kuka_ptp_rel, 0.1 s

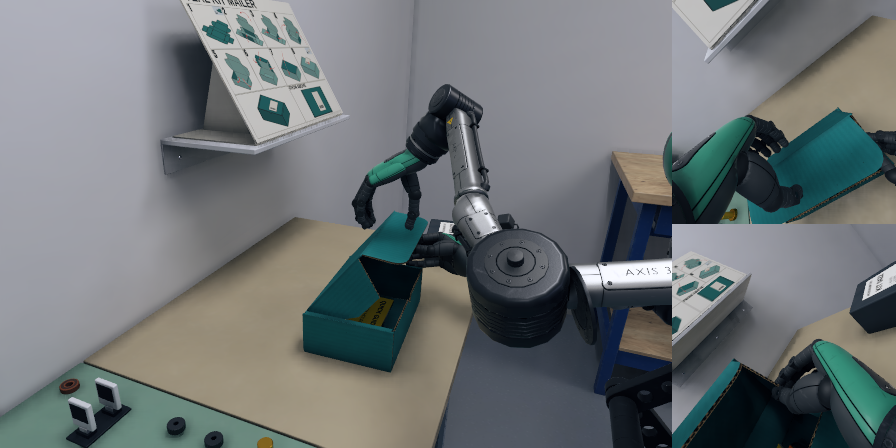R joints 1 11 -28 113 -65 -47 155, 542 -114 126, 91 41 -5, 41 -91 2, 0, tips 17 41 125, 20 54 125, 5 54 125, -12 47 121, -27 56 109. L joints 78 17 -59 94 41 -102 61, 542 4 226, -4 0 -100, -100 -6 4, 54, tips 15 -12 124, 21 -81 125, 4 -81 125, -13 -82 122, -27 -84 109. Torso joints 290. Base. Camera 301 741 521, 39 -84 -37, -90 -43 1

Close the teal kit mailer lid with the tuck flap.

L: PTP_REL {A1 -0.97, A2 0.67, A3 -0.70, A4 1.40, A5 -1.31, A6 0.55, A7 0.90}
L: GRIP(54.2)
